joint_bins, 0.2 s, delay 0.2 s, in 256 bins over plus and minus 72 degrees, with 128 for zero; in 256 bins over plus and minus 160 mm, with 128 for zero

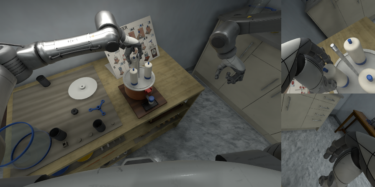R joints 90 79 -108 99 -94 96 -24, 490 -465 205, 0 0 -100, -51 -86 0, 42, tips 14 22 134, 26 79 135, 7 80 135, -11 44 71. L joints 71 39 -66 106 65 -60 27, 643 -23 230, -2 2 -100, -56 83 3, 32, tips 15 -27 134, 26 -75 135, 6 -74 135, -11 -45 63. Torso joints 779. Base. Head -6 55. Camera 128 -8 666, 56 -6 -83, -10 -100 0

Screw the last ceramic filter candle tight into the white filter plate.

128 128 128 128 128 128 128 103 128 128 128 128 128 128 128 128 128 128 128 128 131 119 135 106 156 107 72 43 127 138 131 129 123 129 128 124 130 128 128 129 128 128 128 128 128 128
